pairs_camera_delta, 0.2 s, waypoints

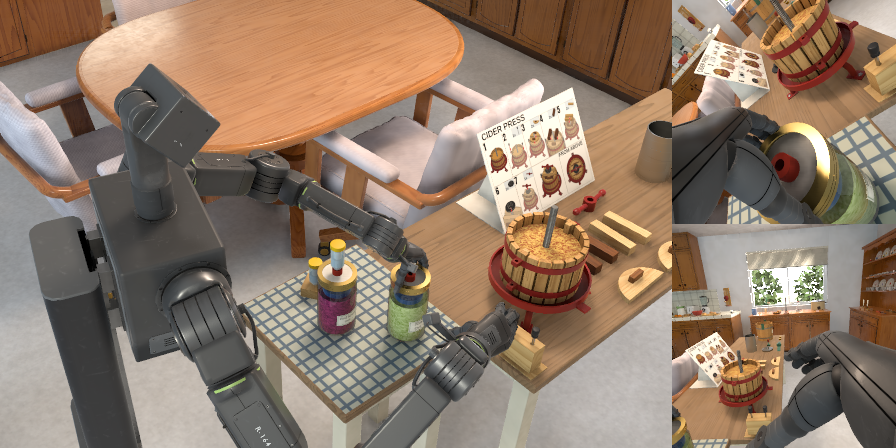R 244 166 1397, -9 -2 100, 91 -42 7, 81, tips 13 -10 103, 18 89 104, 3 90 105, -11 90 102, -24 88 86. L 171 124 1865, -1 78 63, -66 47 -58, 81, tips 13 10 103, 18 -91 103, 3 -89 105, -11 -86 102, -23 -84 87. Base. Camera 1441, 1 -78 -63

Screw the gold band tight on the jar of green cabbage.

R: position x=+1 y=+0 z=+1 | L: position x=-1 y=+6 z=+5 rotation rx=-0.3 ry=+20.4 rz=+17.0 grip=-7 thumb thumb_x=+0 thumb_y=-25 thumb_z=+3 index index_x=-1 index_y=+15 index_z=+4 middle middle_x=+1 middle_y=+7 middle_z=+1 ring ring_x=+0 ring_y=+1 ring_z=+0 little little_x=+0 little_y=+0 little_z=+0 | base forward=+0 left=+0 turn_left=+0.0
